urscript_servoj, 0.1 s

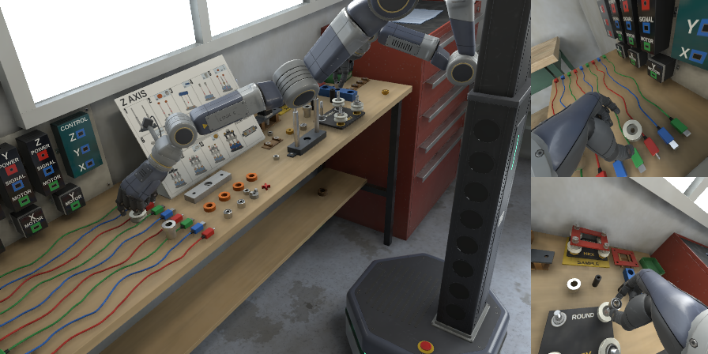R joints -58 -5 42 112 -19 -77 52, 439 -172 114, 10 14 -98, 84 -54 1, 10, tips 15 29 124, 15 62 125, 6 45 62, -10 42 56, -22 41 51. L joints 27 49 51 39 -35 -36 28, 535 649 51, 34 -6 -94, -17 -98 0, 44, tips 15 -6 124, 15 -87 126, 6 -44 74, -10 -40 67, -21 -39 60. Torso joints 668. Base. Camera -366 1196 698, 56 -65 -51, -79 -61 -8
servoj([-1.0132, -0.0905, 0.7352, 1.9598, -0.3276, -1.3391, 0.9067]) # right
rq_move(230) # right
set_thumb([0.015, 0.029, 0.124]) # right
set_index([0.015, 0.062, 0.125]) # right
set_middle([0.006, 0.045, 0.062]) # right
set_ring([-0.010, 0.042, 0.056]) # right
set_little([-0.022, 0.041, 0.051]) # right
servoj([0.4741, 0.8496, 0.8950, 0.6850, -0.6031, -0.6339, 0.4878]) # left
rq_move(138) # left
set_thumb([0.015, -0.006, 0.124]) # left
set_index([0.015, -0.087, 0.126]) # left
set_middle([0.006, -0.044, 0.074]) # left
set_ring([-0.010, -0.040, 0.067]) # left
set_little([-0.021, -0.039, 0.060]) # left
set_torso([0.668])
set_base([0.000, 0.000, 0.0000])

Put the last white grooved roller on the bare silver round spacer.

servoj([-1.0124, -0.0944, 0.7342, 1.9548, -0.3264, -1.3322, 0.9105]) # right
rq_move(255) # right
set_thumb([0.016, 0.043, 0.120]) # right
set_index([0.017, 0.050, 0.121]) # right
set_ring([-0.011, 0.042, 0.056]) # right
servoj([0.4818, 0.8535, 0.8918, 0.6608, -0.6155, -0.6187, 0.5019]) # left
rq_move(141) # left
set_thumb([0.015, -0.009, 0.124]) # left
set_index([0.015, -0.086, 0.126]) # left
set_ring([-0.010, -0.040, 0.066]) # left
set_little([-0.021, -0.039, 0.059]) # left
set_base([0.000, 0.000, -0.0001])
